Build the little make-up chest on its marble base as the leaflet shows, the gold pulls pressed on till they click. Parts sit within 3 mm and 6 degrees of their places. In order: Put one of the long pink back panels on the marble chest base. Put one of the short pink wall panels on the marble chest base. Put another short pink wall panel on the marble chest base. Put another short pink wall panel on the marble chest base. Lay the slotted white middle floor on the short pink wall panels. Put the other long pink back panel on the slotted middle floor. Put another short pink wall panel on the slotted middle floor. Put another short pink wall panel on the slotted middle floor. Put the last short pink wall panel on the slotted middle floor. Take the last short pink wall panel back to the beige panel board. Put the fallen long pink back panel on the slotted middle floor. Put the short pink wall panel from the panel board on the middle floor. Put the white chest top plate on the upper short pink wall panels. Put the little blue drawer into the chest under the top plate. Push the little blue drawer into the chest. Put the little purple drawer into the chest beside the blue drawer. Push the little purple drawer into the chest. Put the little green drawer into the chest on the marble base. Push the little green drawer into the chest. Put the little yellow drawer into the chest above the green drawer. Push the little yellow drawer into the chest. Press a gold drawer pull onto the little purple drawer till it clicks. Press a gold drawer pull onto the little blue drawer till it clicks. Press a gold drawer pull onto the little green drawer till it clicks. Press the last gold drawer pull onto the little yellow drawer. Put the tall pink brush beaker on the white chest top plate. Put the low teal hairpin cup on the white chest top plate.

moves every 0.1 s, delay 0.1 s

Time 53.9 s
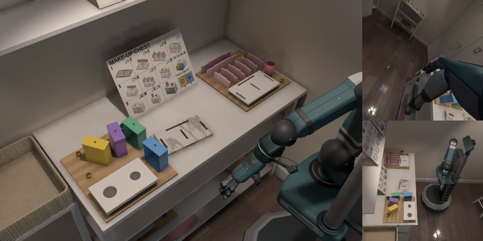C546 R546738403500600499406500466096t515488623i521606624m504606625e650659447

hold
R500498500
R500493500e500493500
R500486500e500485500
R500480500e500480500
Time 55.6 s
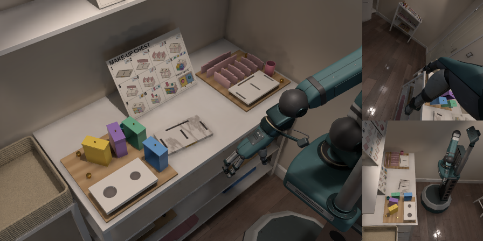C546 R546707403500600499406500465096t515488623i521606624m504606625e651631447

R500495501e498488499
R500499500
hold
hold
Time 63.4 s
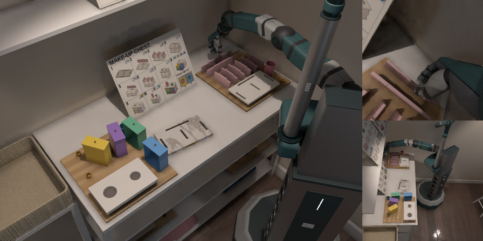C546 R545774636521597486438524575022t515528625i521565626m504565625e600696551

R501508501
R502516501
R501522500500501500500
R501524500
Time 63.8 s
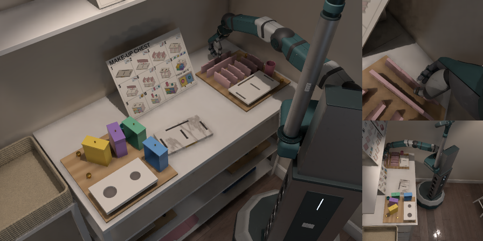C546 R545778636521597486438524575022t515528625i521565626m504565625e600698551

R501521500
R500514501
R500507500
hold
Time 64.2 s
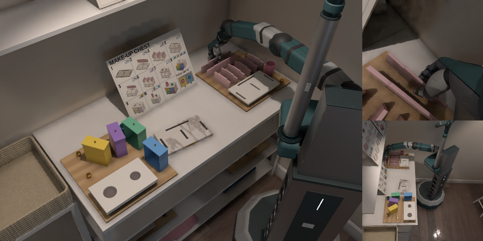C546 R545786636521597486439524575022t515528625i521565626m504565625e600704552

hold
Rt500506500i500494500m500496500
hold
Rt500506500i500493500m500496501
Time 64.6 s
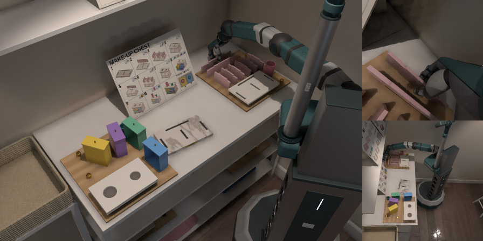C546 R545786636521597486439524575017t515531625i521562626m504563625e600704552

Rt500505499i500493499m500495500
Rt500505500i500493500m500495500
Rt500503500i500498500m500494500
Rt500499500i500499499m500495500
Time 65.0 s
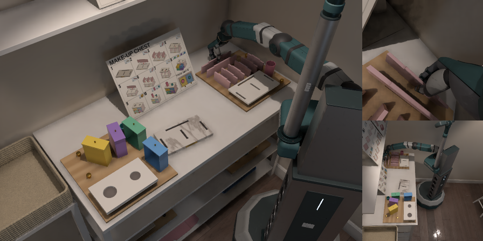C546 R545786636520597486439524575007t515535625i521556627m504558625e600704552

Rt500502500i500498499m500499500
Rt501509498i499492498m500499499
Rt502516495i499489497m500498498
Rt502519493i499486495m500495497
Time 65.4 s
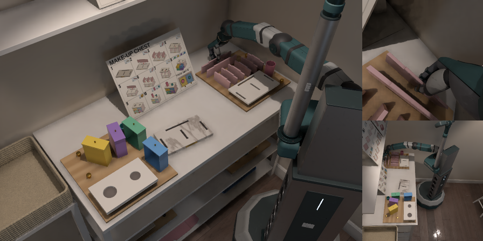C546 R545786636520597486438524575005t515536625i521556626m504556626e600704552

Rt502517494
hold
hold
R500493499
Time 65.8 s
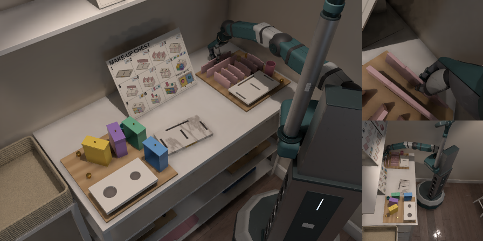C546 R545786637520597486439524575004t515537625i522555626m504556625e600704552

R500485500
R500474500
R499466499
R495463492500499500500
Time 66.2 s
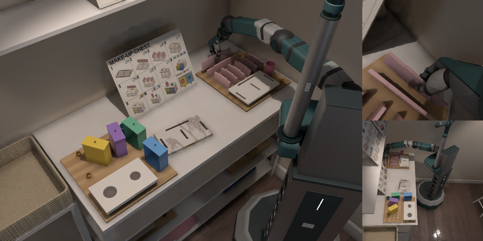C546 R545778636520597486438524575003t515537625i522555626m504556625e600700551

R489466482501497500500
R477472465501494501500
R467478450501492501500
R455485442502490502500
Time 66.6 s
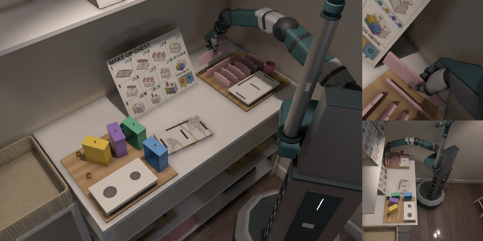C546 R538765625520597489433522571003t515537625i522555626m504556625e598683546

R447491439502488502500
R444497437502488502500
R443502436502488503500
R449509436502488503500
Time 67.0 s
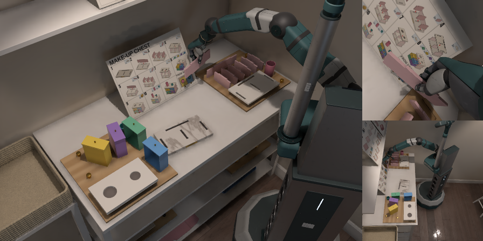C546 R515762599518598496421517559003t515537625i522555626m504556625e591670533

R458514439501489502500
R468515448501491502500
R477514458501493502500
R486511471500496501500
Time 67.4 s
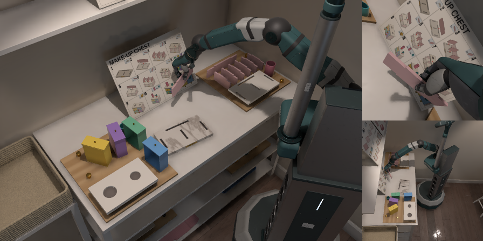C546 R499768575515599500412513546003t515537625i522555626m504556625e582670522

R492507482500498501500
R496503491
R499500497
hold
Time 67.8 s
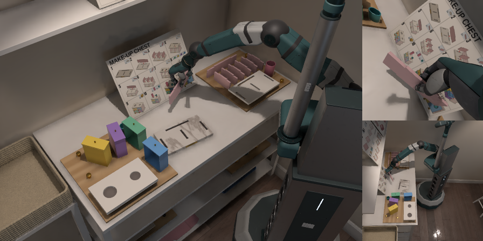C546 R495771569514599501411512543003t515537625i522555626m504556625e580670519

R500499500500500500500
R500499500
B496500498
R501500501 B490500493
B483500487
R500499499 B475500480
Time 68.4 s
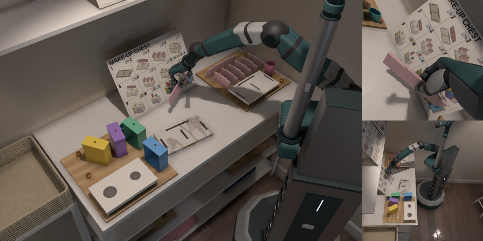C546 R496771568514599501411512544003t515537625i522555626m504556625e580670517

B468501475
R501499500 B462501469
B456501467
B450502463
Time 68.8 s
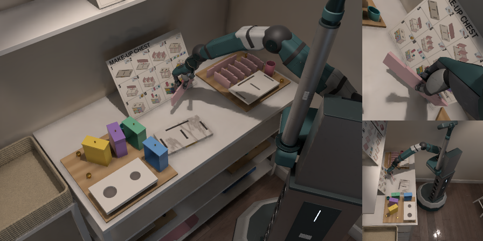C546 R500771565514599500414512550003t515537625i522555626m504556625e581670509

B445502459
B441502457
B438503455
B434503451
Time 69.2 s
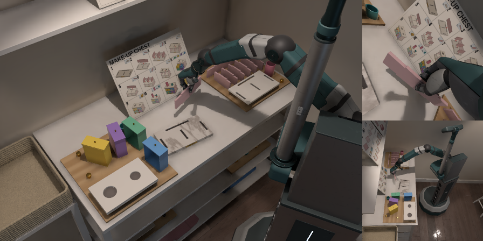C546 R507771558514599498421512560003t515537625i522555626m504556625e580670493

B431503451
B430503450
Rt501516494i498486494 B429504448
B429504448
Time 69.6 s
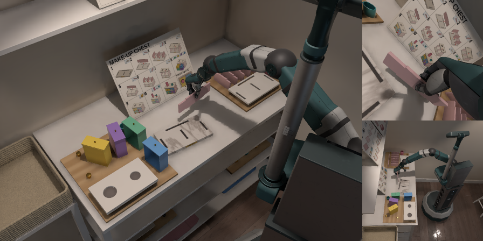C546 R514771549513599496431512572003t515537625i522555626m504556625e576670473

B431504450
B432503452
B433503453
B436503454
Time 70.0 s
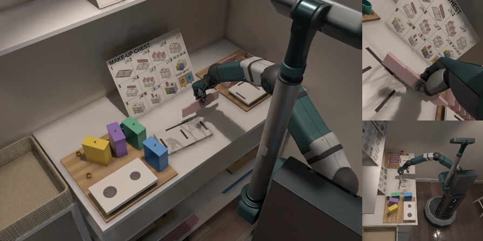C546 R521771538513599494444512582003t514537624i521554626m504556625e569670454

B441503457
B445503461
B449502464
B455502469
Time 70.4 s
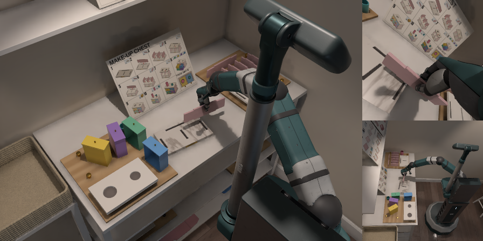C546 R525771529512599492455512589003t514537624i521554626m504556625e561670438

B461502472
B468501477
B475501484
R499499500 B481501487
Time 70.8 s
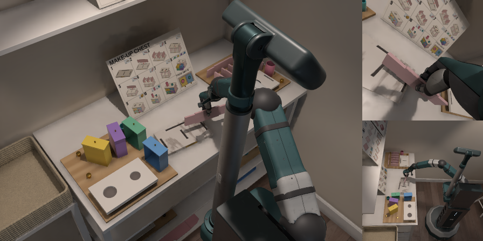C546 R526771522511599491464512592003t514537624i521554626m504556625e554670428

B488501491
R500500500
hold
hold
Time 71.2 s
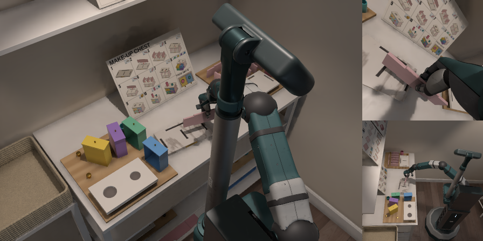C546 R525771519511599491466512593003t514537624i521554626m504556625e551670425

hold
hold
hold
R493500501500499500500 B500500500
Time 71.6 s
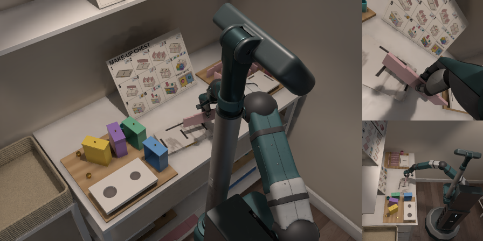C546 R526771519511599491466512593003t514537624i521554626m504556625e552670425

R483500503501498500500
R468500506502496501500
R455501507502494501500
R451501506502493501500
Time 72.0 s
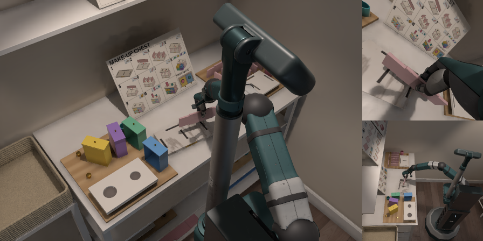C546 R518771521510599493463511592003t514537624i521554626m504556625e548673426

R452500504502493501500
R461500502502495501500
R472503501502496501500
R484510500
